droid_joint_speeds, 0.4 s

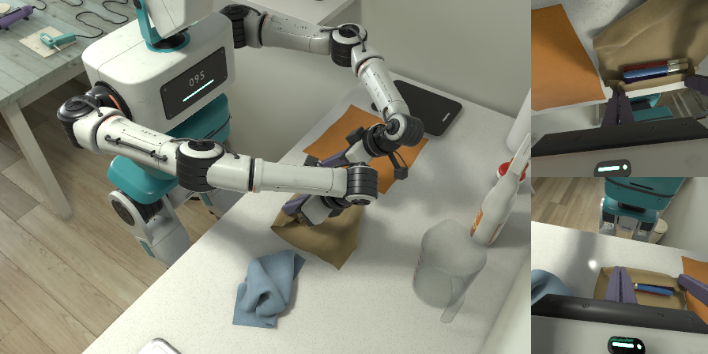R joints 96 -5 -109 34 -44 115 -142, 441 -28 962, -64 2 -77, -3 100 5, 2. L joints 94 19 -98 58 -53 114 -135, 429 135 962, -65 -7 -76, 4 -100 5, 3. Torso joints 337. Base. Camera 864 -595 1837, -44 51 -74, 77 64 -3

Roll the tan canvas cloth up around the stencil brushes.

[0.01, 0.02, 0.01, 0.04, 0.01, -0.02, 0.01, 0.86, 0.00, -0.01, 0.00, 0.00, 0.00, 0.00, 0.01, 0.86, 0.000, 0.000, 0.000, 0.000]
